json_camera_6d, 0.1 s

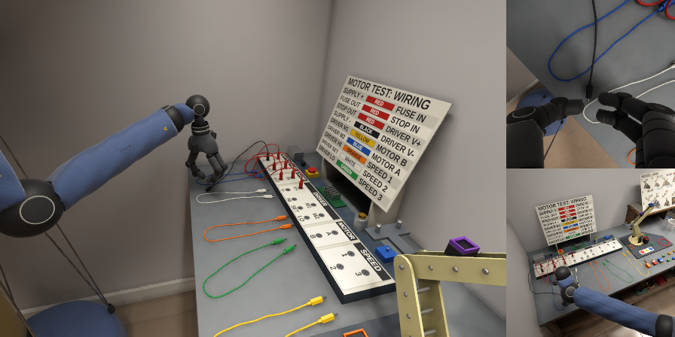R -168 38 959, 4 89 45, 90 17 -41, 19, tips 0 -21 158, 15 21 160, -15 20 160. Base. Camera 538, 0 -88 -47
{"arm": {"position": [-0.168, 0.038, 0.959], "rotation": [0.441, -0.417, 0.795, 0.897, 0.169, -0.409], "gripper": 0.019, "thumb": [0.000, -0.021, 0.158], "index": [0.015, 0.021, 0.160], "middle": [-0.015, 0.020, 0.160]}, "base": [0.000, 0.000, 0.000]}

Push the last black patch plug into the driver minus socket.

{"arm": {"position": [-0.164, 0.046, 0.973], "rotation": [0.449, -0.407, 0.795, 0.893, 0.173, -0.415], "gripper": 0.020, "thumb": [0.000, -0.022, 0.159], "index": [0.015, 0.021, 0.160], "middle": [-0.015, 0.020, 0.160]}, "base": [0.000, 0.000, 0.000]}
